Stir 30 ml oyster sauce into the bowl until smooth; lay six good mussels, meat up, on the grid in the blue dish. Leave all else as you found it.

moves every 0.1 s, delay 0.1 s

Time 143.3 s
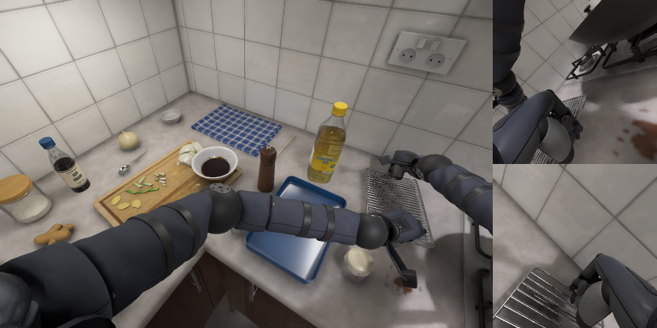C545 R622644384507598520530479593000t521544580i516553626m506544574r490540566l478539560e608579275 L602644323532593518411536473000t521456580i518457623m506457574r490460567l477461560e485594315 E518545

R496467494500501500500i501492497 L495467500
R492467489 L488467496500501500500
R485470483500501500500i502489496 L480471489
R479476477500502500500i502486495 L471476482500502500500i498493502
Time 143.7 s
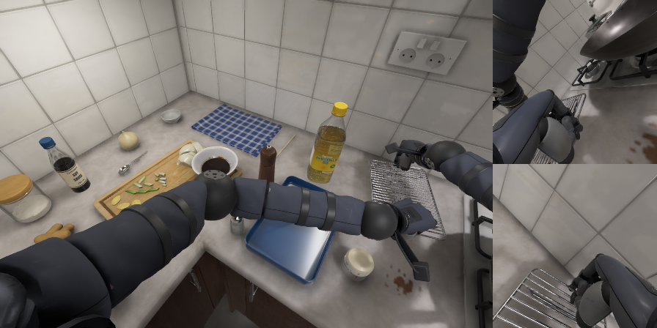C545 R621633383507598520531479593000t521544580i516554626m506544574r490540566l478539560e614573271 L600633322532593518411536473000t521456580i518456623m506457574r490460567l477461560e482589320 E518545

R473482474500502500500i502487496 L465482476500502500500i498492503
R469488473500502500500i502488496 L460487476499502500500i498491503
R466493474500502501500i502488496 L456492477499503500500i498490503
R466495476501503501500 L454495480499503500500i498489503
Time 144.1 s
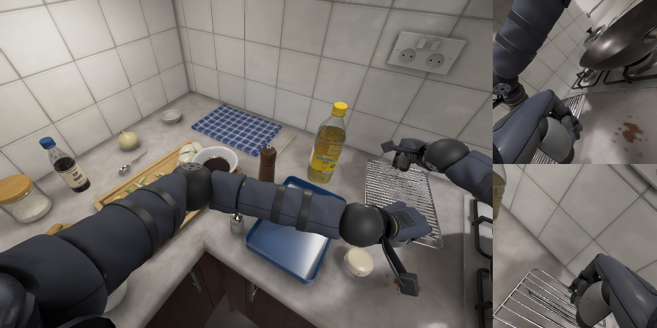C545 R610624373508598520533478592000t521544580i517550625m506544574r490540566l478539560e621571263 L586624312533593516410536476000t521456580i518455623m506457574r490460567l477461560e471590324 E518545

R464496479501503500500 L453497483499503501500i498489503
R460499483500502500500 L451499487499503501500
R459501487500502500500 L451501490
R458502492500502500500 L450503494500502501500i498491502
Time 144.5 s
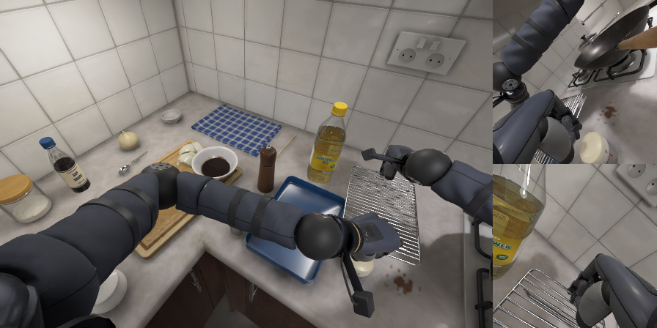C545 R596623364509597521537477590000t521544580i518546624m506544574r490540566l478539560e622573261 L566623304533593513409536480000t521456580i517452625m506457574r490460567l477461560e454592327 E518545

R458502495501502500500 L449503497499503501500
R459504499501502500500i501494497 L449504501499503500500i499493502
R461506502501502500500 L451507503499503500500
R464510505500502500500i501496498 L454509505499503501500i499496501
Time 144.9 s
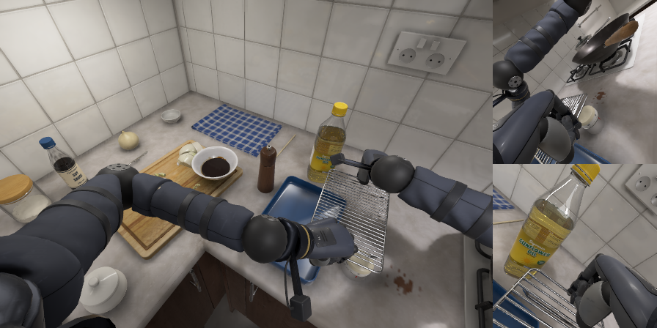C545 R579624362510597522540476588000t521544580i518543623m506544574r490540566l478539560e617577267 L545624302534593512408535483000t521456580i517449626m506457574r490460567l477461560e432592325 E518545

R468512508500502499500i499506502 L456512507499503501500i501505499
R471514509500502499500i498508504 L459514509499503501500i501507498
R472515509501502500500 L463515509i501507498
R475515507501502500500i499504502 L469515509499502500500
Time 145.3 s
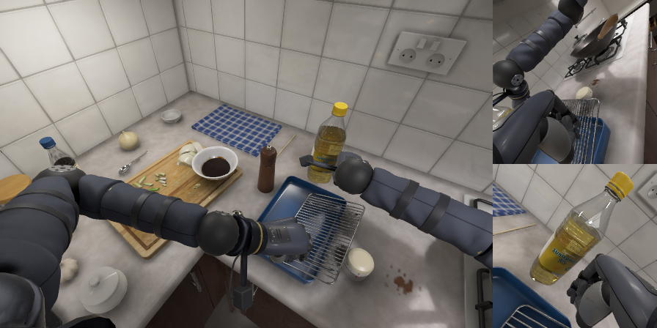C545 R565629365511597522543475587000t521544580i518544623m506544574r490540566l478539560e607582275 L526629305533594509407534487000t521456580i517449626m506457574r490460567l477461560e410587320 E518545

R481514505 L477515507
R489512503 L487511505
R496506502 L496506502
L500502501
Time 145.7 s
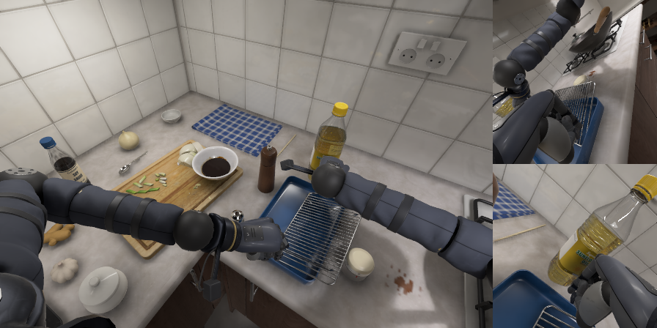C545 R557635367512597523544475586000t521544580i517548625m506544574r490540566l478539560e600587279 L517635309534594508407534488000t521456580i517452624m506457574r490460567l477461560e400583314 E518545

hold
hold
R500487495 L508488500
R501475491 L518478502
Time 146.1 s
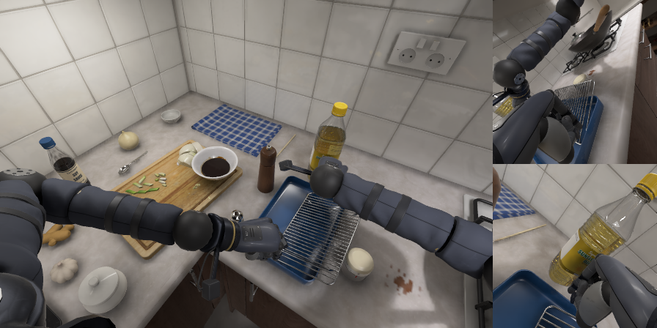C545 R557635368511597523544474586000t521544580i517548625m506544574r490540566l478539560e599587279 L516635309533594508407534488000t521456580i517452624m506457574r490460567l477461560e399583314 E518545

R506467488501501500500e514484497 L529474504500498500500
R514467485 L536477505500495501500
R526468481501501499500 L543485507499491501500e547512520
R537471478502501499500 L547493509499488500500e554517516
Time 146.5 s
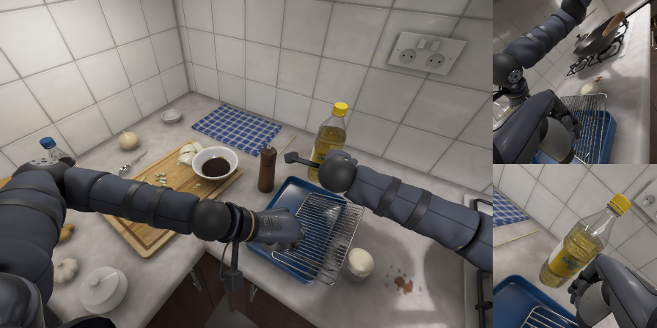C545 R559623363512596524545473585000t521544580i517548625m506544574r490540566l478539560e605581277 L527626310533594509407534485000t521456580i517452624m506457574r490460567l477461560e410583321 E518545

R542472478502501499500 L549497510499487500500
R544473477502501498500 L550499510499486501500
R544473477503501498500e531483465 L549499510499486501500
R543473478503501498500e529482463 L548500510499486500500
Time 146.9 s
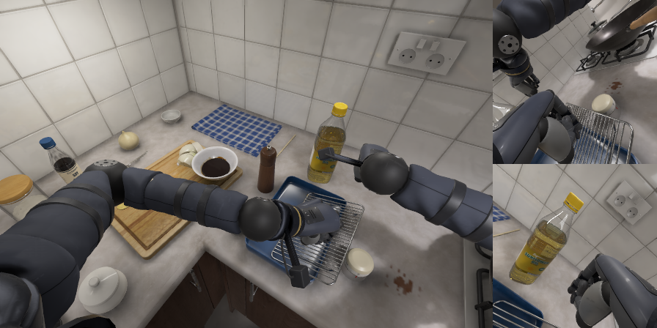C545 R576611354514595527545470584000t521544580i517548625m506544574r490540566l478539560e618576265 L547624315530595513411532467000t521456580i517452624m506457574r490460567l477461560e434590326 E518545

R543473478502501499500e525483462 L546503510499487500500
R543474478502502499500e522484461 L541508508499489500500
R543474478503502498500e520483459 L527515506500492500500
R543474477503501498500 L513521503
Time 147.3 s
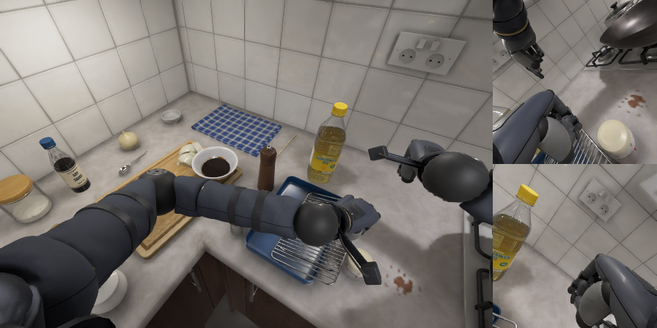C545 R595600344517594530546465581000t521544580i517548625m506544574r490540566l478539560e629568249 L566625319526595516418530451000t521456580i517452624m506457574r490460567l477461560e457595325 E518545

R542473478503501498500 L503523501
R539474479502501499500 L499521500
R533479482502501499500 L494516503
R525485487 L490511505
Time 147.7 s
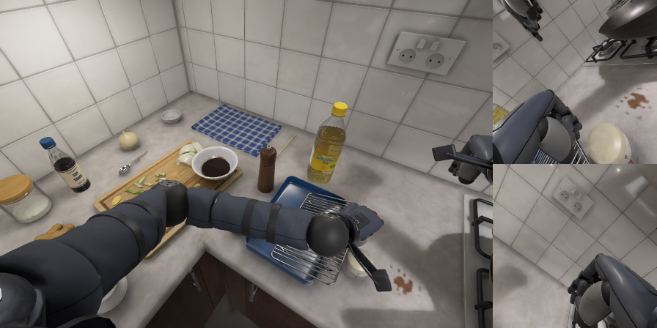C545 R613589335520592534547461579000t521544580i517548625m506544574r490540566l478539560e636562231 L570634320526595517420531448000t521456580i517452624m506457574r490460567l477461560e460600321 E518545

R513492494 L488506507e487499503
R504497499 L486503508e486497504
L486501508e486497503
L486502507e486498502
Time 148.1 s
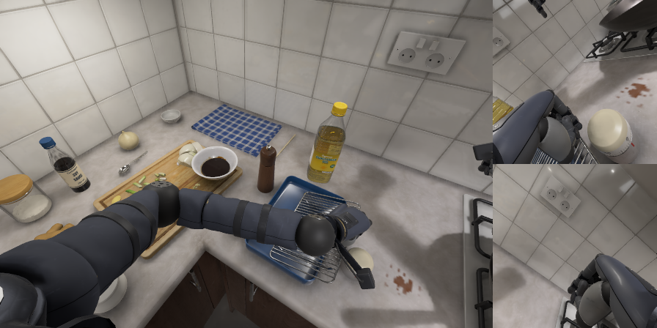C545 R620584332520591535547459579000t521544580i517548625m506544574r490540566l478539560e636560224 L565637322526595517420531448000t521456580i517452625m506457574r490460567l477461560e454600322 E518545

L488502505
L489502505
L490502506
L490502506
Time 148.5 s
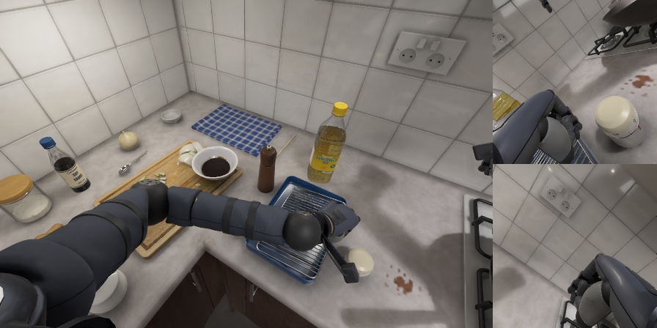C545 R620584332520591535547460579000t521544580i517548625m506544574r490540566l478539560e636560224 L560638325526595517420531448000t521456580i517452625m506457574r490460567l477461560e449600322 E518545

L490502505
L490501505
L493501503
L497499502
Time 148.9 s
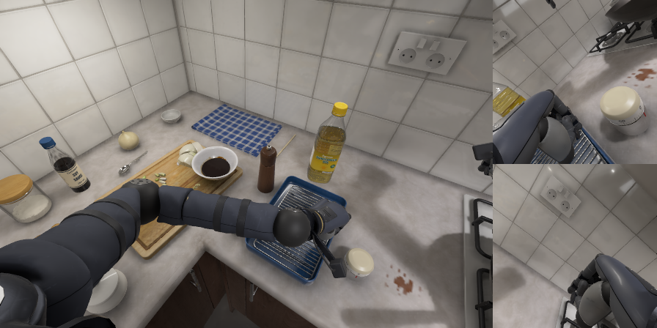C545 R620584332520591535547460579000t521544580i517548625m506544574r490540566l478539560e636560224 L556639327526595517420531448000t521456580i517452625m506457574r490460567l477461560e444599323 E518545

L501492499
L504482497
L504471497e508485509
L503463498e507481511
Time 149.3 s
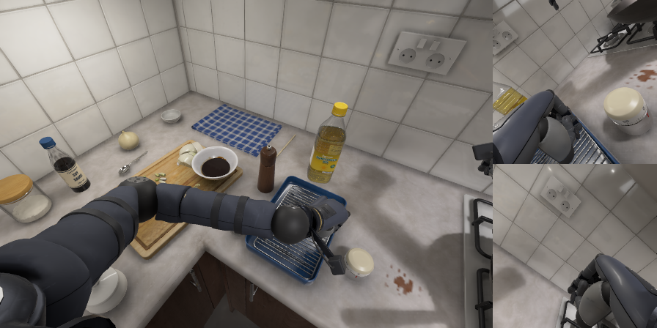C545 R620584332520591535547460579000t521544580i517548625m506544574r490540566l478539560e637560224 L556636327526595517420531448000t521456580i517452625m506457574r490460567l477461560e444598323 E518545

L501464499e505481510
L500470500
L499482501
hold
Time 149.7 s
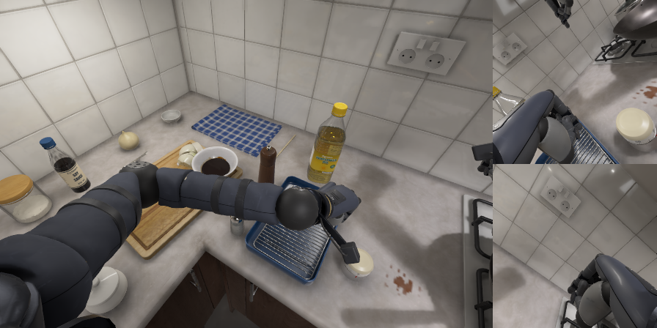C545 R619585332520591535547460579000t521544580i517548625m506544574r490540566l478539560e636560224 L557622327526595517420531448000t521456580i517452625m506457574r490460567l477461560e446591328 E518545

hold
L500500500
R500499500 L500499500
R500494499e500494500 L500495500e501495500
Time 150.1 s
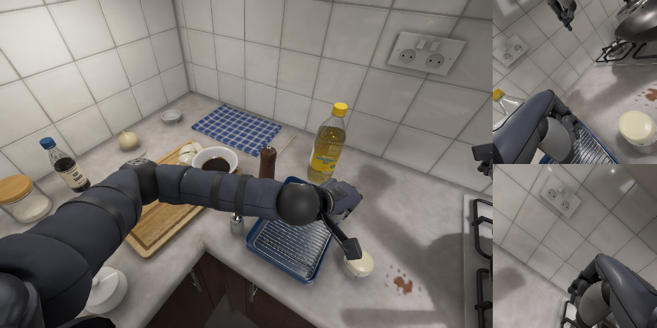C545 R620585332520591535547460579000t521544580i517548625m506544574r490540566l478539560e636560224 L556620327526595517420531448000t521456580i517452625m506457574r490460567l477461560e446590328 E518545

R500486500e500486500 L500487500e501487500
R499479500e500480500 L500479499e501480500
R499476499e500478501 L500476499e501477500
R499478499e500477500 L500477500e501477500
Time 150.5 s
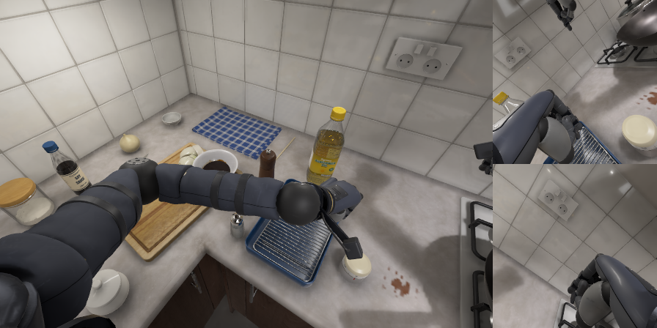C545 R620584332520591535547459578000t521544580i517548625m506544574r490540566l478539560e636560224 L557619327526595517420531448000t521456580i517452625m506457574r490460567l477461560e446590328 E518545

R500483500e500480500 L499483500e500481500
R500491500e500489500 L499491500e500490499
Le500497499
hold
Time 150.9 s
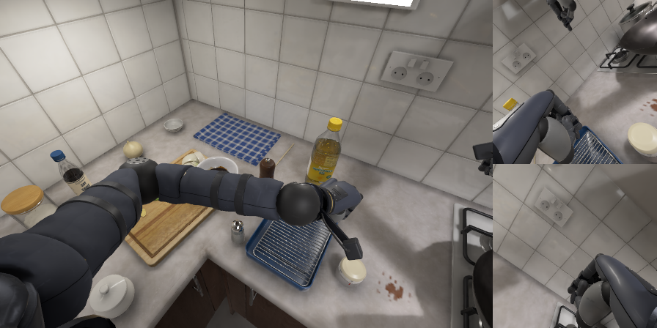C545 R620584331520591535547460579000t521544580i517548625m506544574r490540566l478539560e637560224 L556620327526595517420531448000t521456580i517452625m506457574r490460567l477461560e446590328 E518545

hold
L500500500
hold
Le501511495
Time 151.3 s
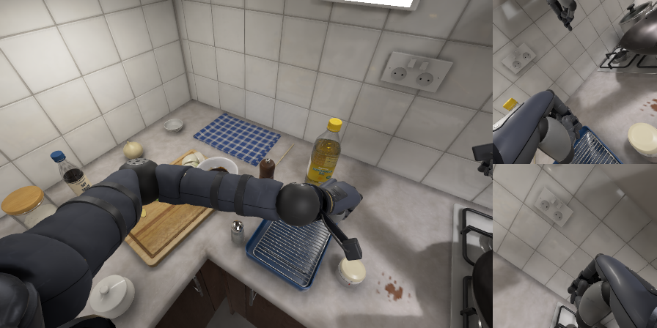C545 R619585331520591535547460579000t521544580i517548625m506544574r490540566l478539560e636560224 L556620327526595517420531448000t521456580i517452625m506457574r490460567l477461560e446590328 E518545

Le502523488
L500500499e503530483
Le504531480
R500500500 Le505531478
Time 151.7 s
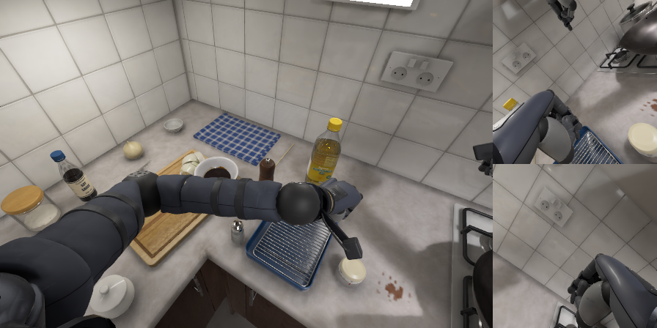C545 R619584331520591535547460579000t521544580i517548625m506544574r490540566l478539560e636560224 L556620327526595517420531448000t521456580i517452625m506457574r490460567l477461560e447598324 E518545

Le506527479
L500500500
hold
Le501502498
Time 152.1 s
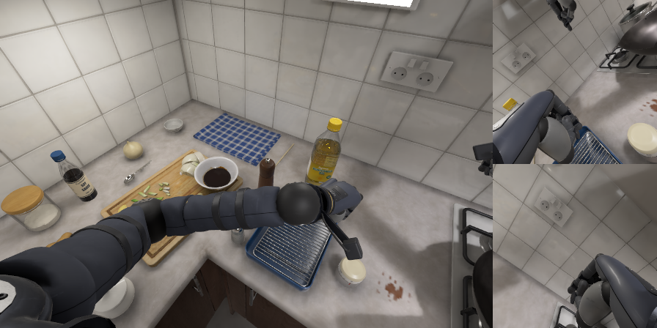C545 R620584331520591535547460579000t521544580i517548625m506544574r490540566l478539560e636560224 L556620327526595517420531448000t521456580i517452625m506457574r490460567l477461560e449608316 E518545

hold
hold
Li500499500
Lt500500508i499491503
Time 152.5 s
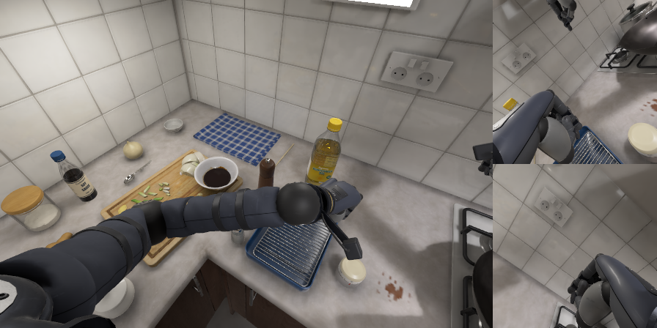C545 R620584331520591535547460579000t521544580i517548625m506544574r490540566l478539560e637560224 L557620327526595517420531448000t521456580i517452625m506457574r490460567l477461560e449609316 E518545

Lt498509529i498472504
Lt495533543i497455502l501500500
Lt495551534i499453497
Lt496546515i500468495l501500500
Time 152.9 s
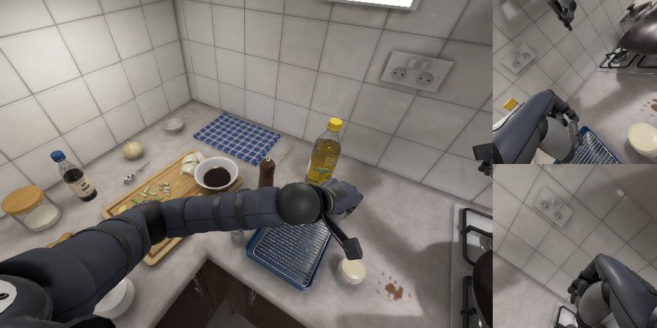C545 R620584331520591535547460579000t521544580i517548625m506544574r490540566l478539560e636560224 L557620327526595517420531448007t519464609i515427629m506457574r490460567l477461560e449609316 E518545

Lt498529500l501500500
hold
hold
hold
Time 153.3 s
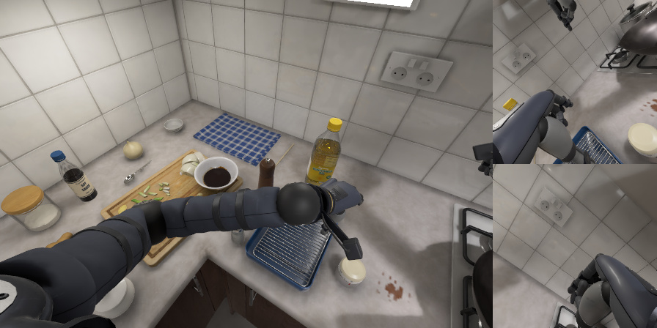C545 R620584331520591535547460579000t521544580i517548625m506544574r490540566l478539560e636560224 L557620327526595517420531448069t515511623i515397625m506457574r490460567l479461560e449609316 E518545

B500500507
B500500522
R499500501 L499500501500499500500 B500500540
R497500502 B500500554
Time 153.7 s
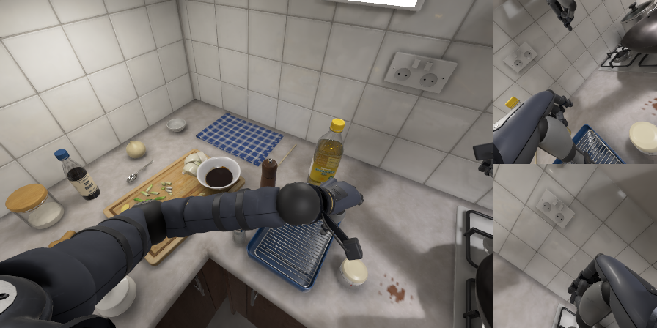C545 R620584331520591535547460578000t521544580i517548625m506544574r490540566l478539560e636560225 L556620327526595517420531448070t515512623i515397625m506457574r490460567l479461560e447609315 E518545

R496499503 L497500502 B500500561
B500500561
B500500552
R501500498 B501500536
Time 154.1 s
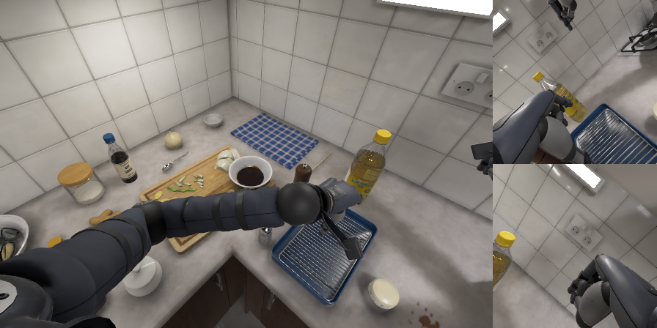C545 R619584332520591535547460579000t521544580i517548625m506544574r490540566l478539560e636560227 L556620327525595517421531448070t515512623i515397625m506457574r490460567l479461560e447609314 E518545

B501500517
R503501498 L502500498
R503500498
L501500499
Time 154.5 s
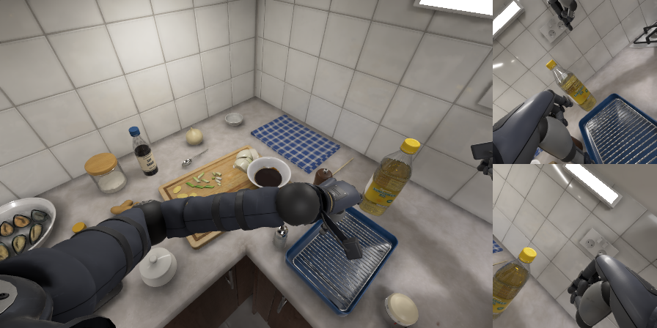C545 R619584332520591535547460579000t521544580i517548625m506544574r490540566l478539560e637560224 L556620327526595517421531448070t515512623i515397625m506457574r490460567l479461560e449609315 E518545

hold
hold
hold
hold
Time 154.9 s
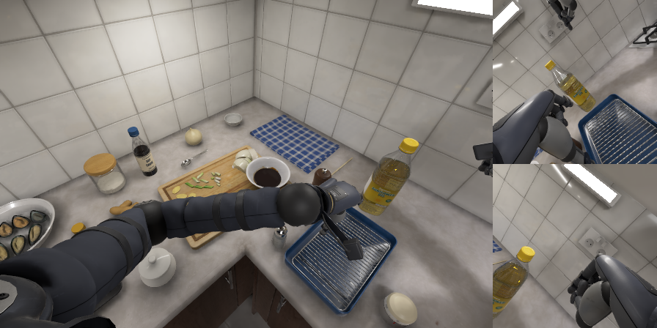C545 R620584331520591535547460579000t521544580i517548625m506544574r490540566l478539560e637560224 L557620327526595517420531448070t515512623i515397625m506457574r490460567l479461560e449609316 E518545

hold
E503501
E515502
E527504
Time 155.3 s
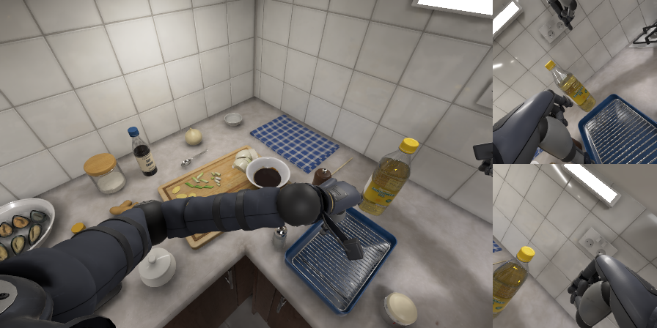C545 R620584331520591535547460578000t521544580i517548625m506544574r490540566l478539560e636560223 L557620327526595517420531448070t515512623i515397625m506457574r490460567l479461560e449609316 E519545

E529504
hold
hold
hold
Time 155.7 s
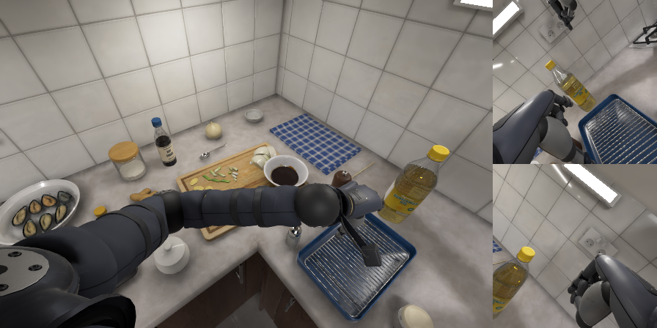C546 R629584319524591533555460573000t521544580i517548625m506544574r490540566l478539560e635559210 L566619320527595514415531456070t515512623i515397625m506457574r490460567l479461560e458608321 E524546

hold
hold
hold
hold
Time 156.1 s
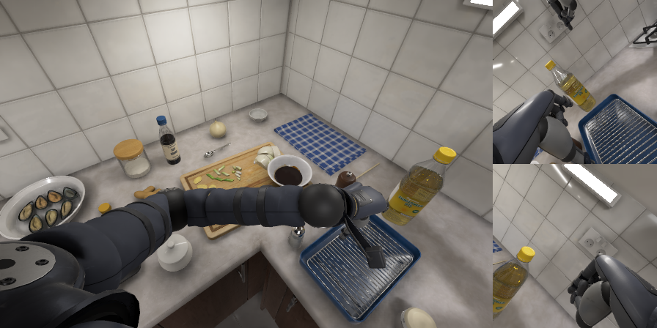C546 R630584317524591532556460573000t521544580i517548625m506544574r490540566l478539560e635559208 L567619320527595514415531457070t515512623i515397625m506457574r490460567l479461560e459608321 E525546

L489502511498500497500t500493501i500508501
L476505523495500494500t500489501i500512501
L464507533493499491500t500485501i500511500
L458507537492497490500t500488500
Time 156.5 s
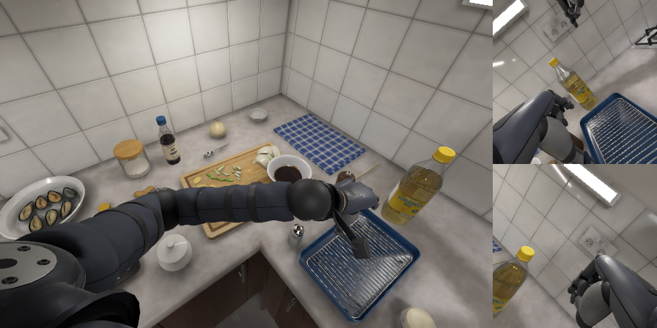C546 R630584317524591532556460573000t521544580i517548625m506544574r490540566l478539560e634559208 L563620324531594511416533456060t515506624i515405627m506457574r490460567l479461560e451609322 E525546

L455508538492496490500t500488500i500507499
L454507537492495490500t500487500i500512500
L453506535492493491500t500487500i500512500e445485490
L452505533492491492500t500495500e450483488
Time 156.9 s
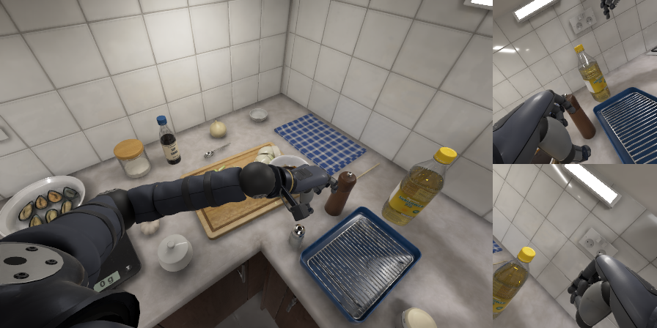C546 R631584317524591532556460573000t521544580i517548625m506544574r490540566l478539560e635559208 L545623339544590502424539448039t515490624i515416625m506457574r490460567l479461560e427606318 E525546

L450505531493489492500t501490499i501510499m500500499r500500498l500500499e454483485
L449504529493488493500t500501500i500503500m501500500r500500499l501500500
L448503526493486494500t500498500i500502500l501500500
L448501524494485494500t500490498i500511498m500500499l500500499
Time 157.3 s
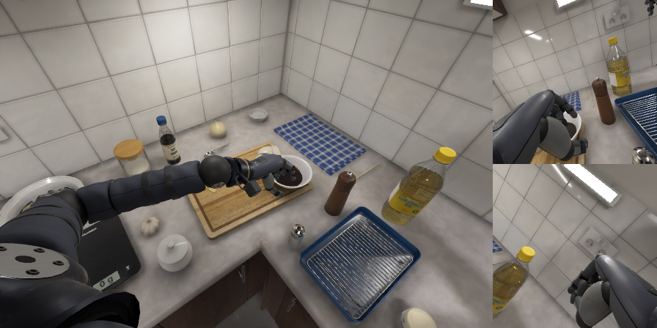C546 R630584317524591532556460573000t521544580i517548625m506544574r490540566l478539560e635559208 L525625353554584500438540433023t515480624i516427625m506457574r490460565l479461559e406599313 E525546

L448501522494483495500t502474493i503526492m500500497r500500497l500500498
L448500520494482497500t500495499i500505499m499500500r499500500l499500500
L448500518494481498500t500509502i499489503m500500502r500500501l500500501
L450499516495481498500t499516504i498482505
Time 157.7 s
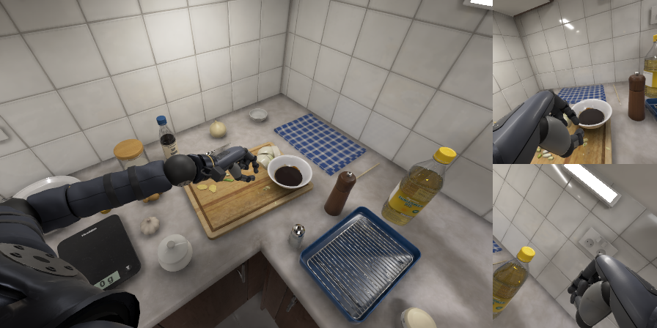C546 R630584317524591532556460573000t521544580i517548625m506544574r490540566l478539560e635559208 L502625363560580506459537417000t516464620i517444621m506457572r490460564l479461558e392593303 E525546

L452498513495481499500
L453498511495481500500
L455497510495480500500
L456497509495480501500
